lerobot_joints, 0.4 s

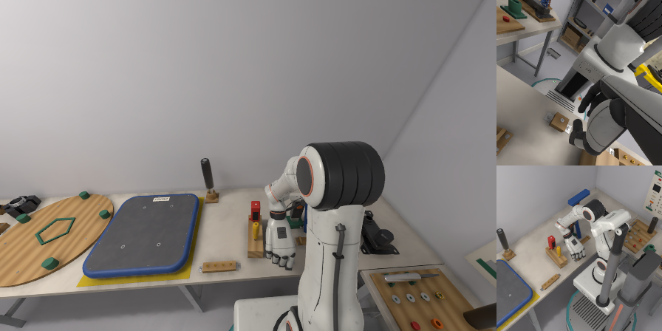R joints -1 19 127 -24 84 157, 338 -18 816, 0 -1 -100, -100 0 0, 6, tips 24 47 155, 25 87 157, 9 62 105, -14 57 94, -30 55 85. Torso joints 486. Base. Camera 27 151 1566, 79 -5 -62, -7 -100 0
{"j1.pos": -0.6, "j2.pos": 19.1, "j3.pos": 127.4, "j4.pos": -23.9, "j5.pos": 83.7, "j6.pos": 156.7, "grip.pos": 5, "thumb_x.pos": 24.4, "thumb_y.pos": 46.7, "thumb_z.pos": 155.0, "index_x.pos": 25.4, "index_y.pos": 87.0, "index_z.pos": 156.8, "middle_x.pos": 8.9, "middle_y.pos": 61.9, "middle_z.pos": 105.3, "ring_x.pos": -14.2, "ring_y.pos": 57.2, "ring_z.pos": 93.8, "little_x.pos": -30.0, "little_y.pos": 55.3, "little_z.pos": 84.8, "t1.pos": 486.3, "forward.pos": 0.0, "left.pos": 0.0, "turn_left.pos": 0.0}

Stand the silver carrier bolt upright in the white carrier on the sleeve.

{"j1.pos": -0.5, "j2.pos": 20.8, "j3.pos": 127.4, "j4.pos": -23.0, "j5.pos": 81.4, "j6.pos": 157.3, "grip.pos": 5, "thumb_x.pos": 24.3, "thumb_y.pos": 46.1, "thumb_z.pos": 154.4, "index_x.pos": 25.1, "index_y.pos": 86.3, "index_z.pos": 156.3, "middle_x.pos": 8.8, "middle_y.pos": 61.9, "middle_z.pos": 105.8, "ring_x.pos": -14.3, "ring_y.pos": 56.9, "ring_z.pos": 93.7, "little_x.pos": -29.9, "little_y.pos": 55.3, "little_z.pos": 84.4, "t1.pos": 486.3, "forward.pos": -0.2, "left.pos": 0.1, "turn_left.pos": 0.0}
